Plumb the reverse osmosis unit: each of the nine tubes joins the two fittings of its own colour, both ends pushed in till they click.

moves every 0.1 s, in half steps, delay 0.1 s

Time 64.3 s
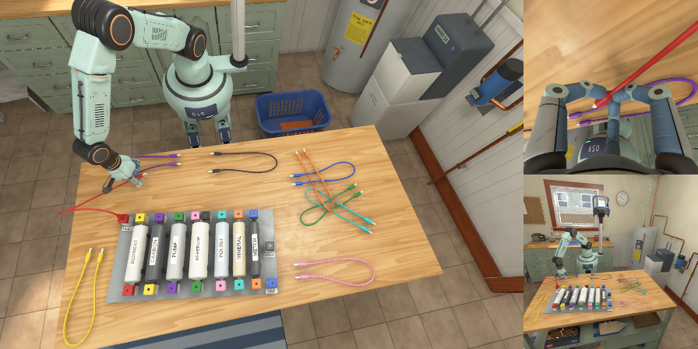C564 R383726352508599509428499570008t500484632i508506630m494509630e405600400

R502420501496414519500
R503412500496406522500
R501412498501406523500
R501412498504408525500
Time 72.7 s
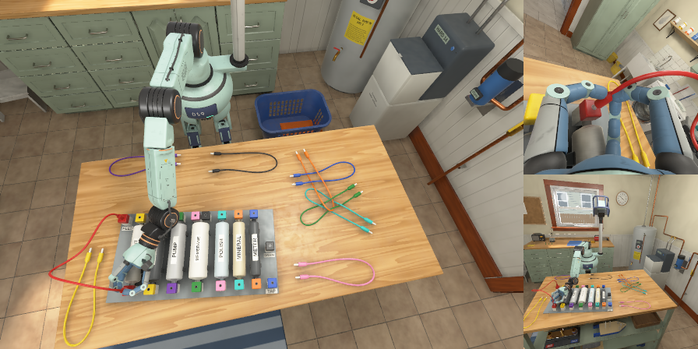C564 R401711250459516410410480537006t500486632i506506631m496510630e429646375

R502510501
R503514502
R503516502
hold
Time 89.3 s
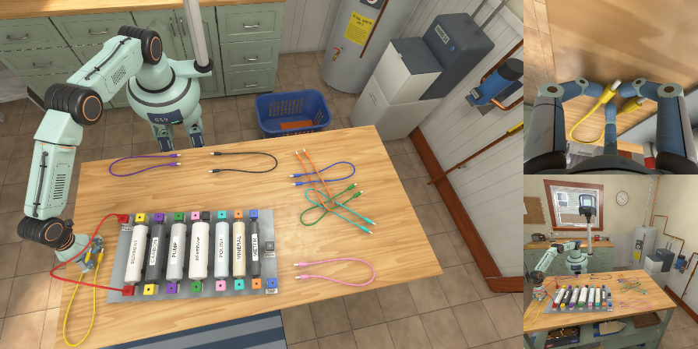C564 R357735278500598482600500499026t500478632i518510632m481511632e373640368

hold
Ri501501501
Rt500505500i496498501m504498500
hold
Rt500505500i496498500m504498500
Rt500499500i500500499m504498500
R501502498i501500500m504498500
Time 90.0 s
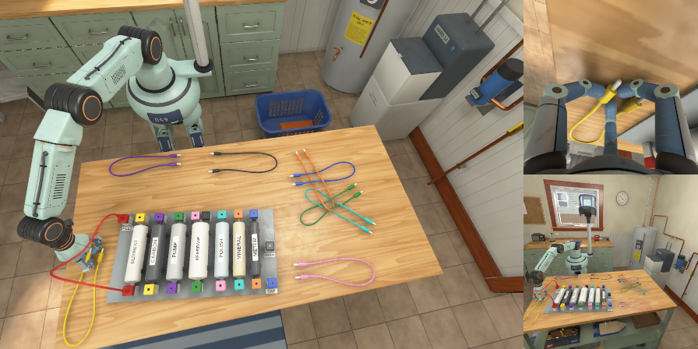C564 R357735278500598482600500499019t500482633i515509633m485509633e373640368

Rt500502498i496497497m503498498
Rt500507496i491494495m506496495
Rt500511494i487492491m509494492
Ri490493493
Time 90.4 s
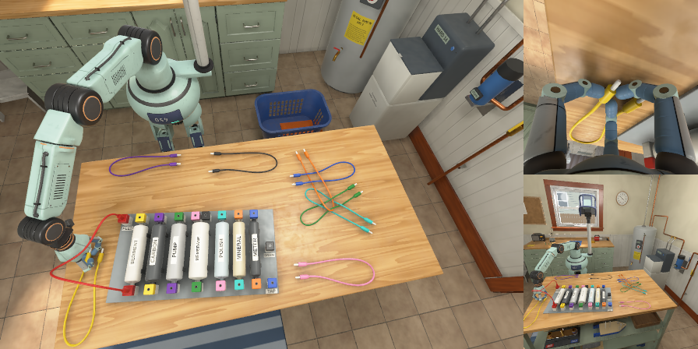C564 R357735278500598482600500499014t500482632i512508631m489508631e373640367

Rt500510495i493493495m506493495
Ri493493495m505493496
R500502500
hold
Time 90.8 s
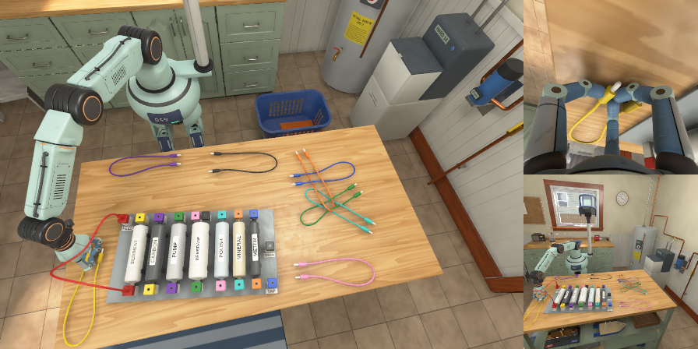C564 R357735278500598482600500499010t500483632i508508630m493508629e373640367

hold
R500502500
hold
hold
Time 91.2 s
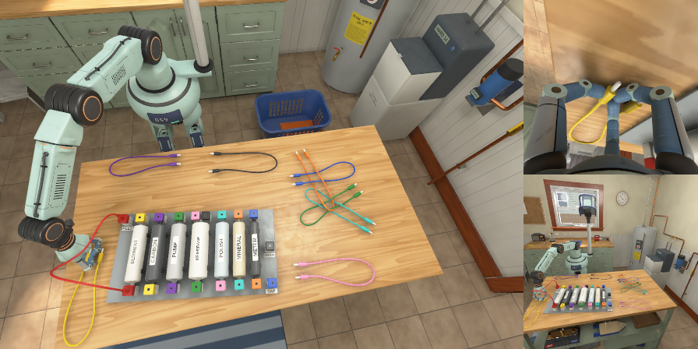C564 R357736278500598482600500499009t500483632i508508630m494508629e373640367

R500502500
Ri494492494m502493497
R500498500
R500492500
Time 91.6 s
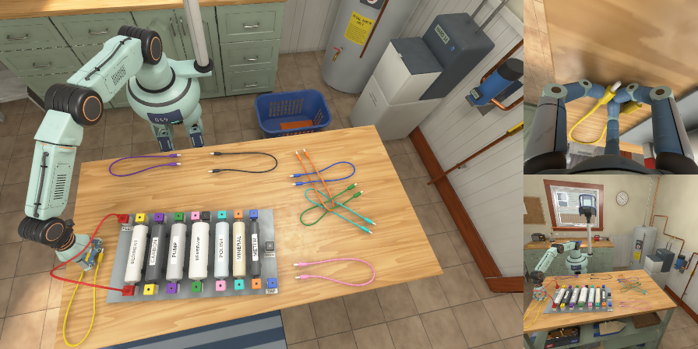C564 R357736278500598482600500499009t500483632i508508630m494508629e373640368

R500490500
R500490500
hold
hold
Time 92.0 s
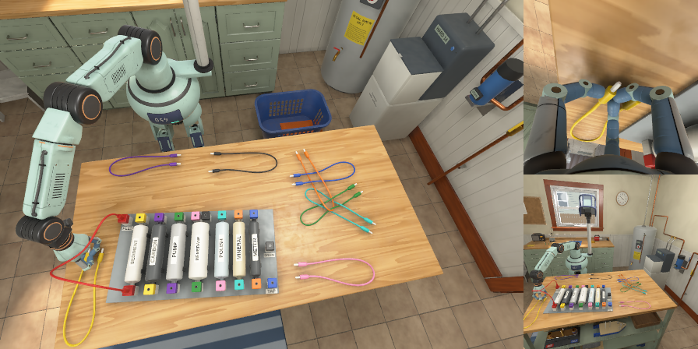C564 R357734278500598482600500499009t500483632i507508630m494508629e374639368

Rt500510494i496492494m501492497
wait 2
R497496520500506500500
R496492542500512500500
R495484561500516500500
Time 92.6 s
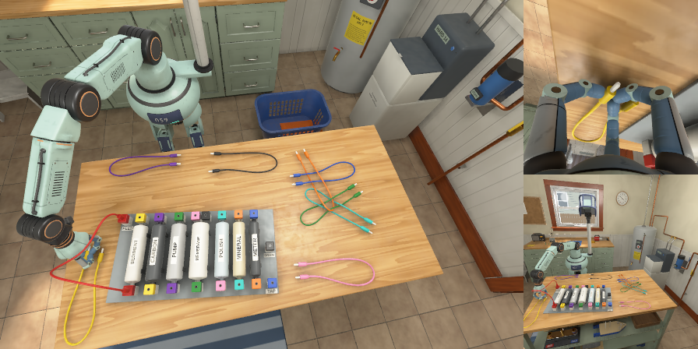C564 R357733281500598482600500496009t500483632i507508630m494508629e374636368

R495478574500518500500
R501462573500520500500
R511444563502522501500
R522420551502526501500t500510493i496491494m500491497
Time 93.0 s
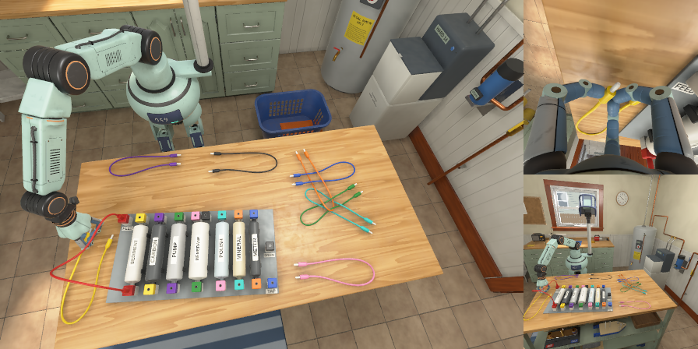C564 R356727295497598482598499482009t500483632i507508630m494508629e374618375

R532402541502530501500
R534392538503530500500
R539394541503530500500
R543414559503530500500
